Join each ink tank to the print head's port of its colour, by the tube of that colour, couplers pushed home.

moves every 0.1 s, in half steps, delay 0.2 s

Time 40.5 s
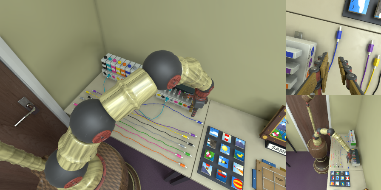C553 R590701362508600497475500403024e515567317

R524508485501524497500
R510502493500512500500
R499496498
hold
hold
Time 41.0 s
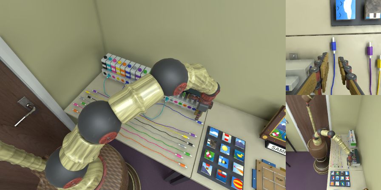C553 R595704359508600496457500410024e519571317

hold
R510512493501498497500
R521528484501496497500
R519540484
R512536492
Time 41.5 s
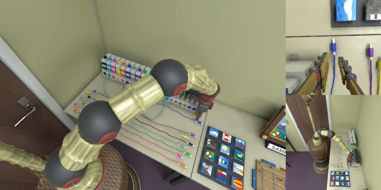C553 R598708358509600496458500409024e521574316

R501530497499498498500
R497518499
R497508499
hold
hold
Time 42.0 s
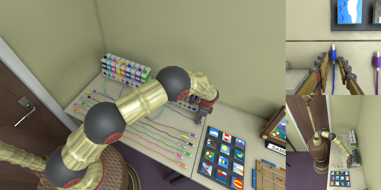C553 R599715357509599496460500409024e523579317

hold
R497496499500500500476
hold
hold
hold
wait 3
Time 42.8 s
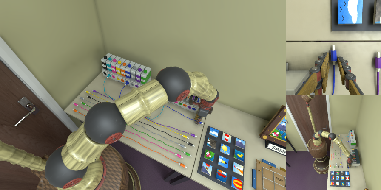C553 R600716357509599496460500409015e523579317

hold
hold
hold
hold
hold
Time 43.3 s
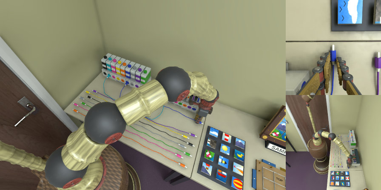C553 R600716357509599496460500409013e523579317

R496494497
R495482498500492500500
R493470499500480500500
R493466499500470500500
R495472498500464500500
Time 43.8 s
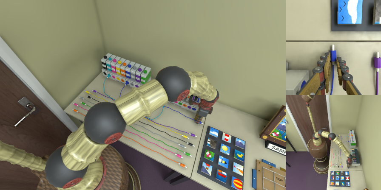C553 R599714357510599496463500407013e522576317

R495478498501462502500
R494480501501462502500
R494478501500460500500
R492476502500460500500
R489478501500462500500
